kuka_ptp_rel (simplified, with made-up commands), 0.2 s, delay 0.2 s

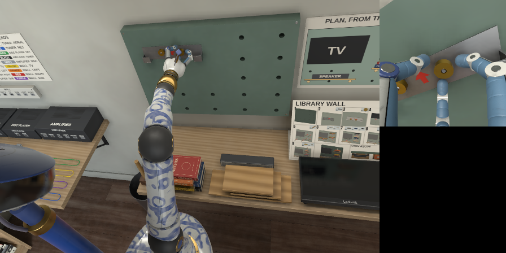R joints 14 18 29 96 -150 28 -70, 747 76 557, 100 1 1, 1 -56 -83, 42, tips 0 -29 147, 25 15 146, -25 14 146. Torso joints 495. Base. Camera -204 -298 1186, 63 28 -73, 22 -96 -18

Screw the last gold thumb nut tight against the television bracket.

PTP_REL {A1 -0.98, A2 -0.16, A3 -1.39, A4 -0.21, A5 -0.11, A6 -0.90, A7 -4.78}
GRIP(42.2)
